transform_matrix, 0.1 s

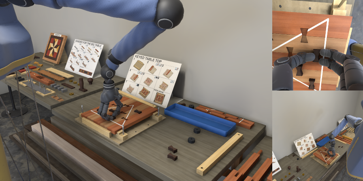R 366 -445 62, 2 -1 -100, -91 42 -2, 12, tips 0 -19 159, 15 16 160, -15 15 161. Base. Camera -776 -992 724, 88 31 -37, 32 -95 -2
matrix: -0.416 -0.909 0.021 0.366 -0.909 0.416 -0.012 -0.445 0.002 -0.024 -1.000 0.062; gripper: 0.012; thumb: 0.000 -0.019 0.159; index: 0.015 0.016 0.160; middle: -0.015 0.015 0.161
base: 0.000 0.000 0.000

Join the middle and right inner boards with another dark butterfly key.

matrix: -0.416 -0.909 0.021 0.366 -0.909 0.416 -0.011 -0.445 0.002 -0.024 -1.000 0.061; gripper: 0.021; thumb: 0.000 -0.024 0.159; index: 0.015 0.021 0.160; middle: -0.015 0.021 0.161
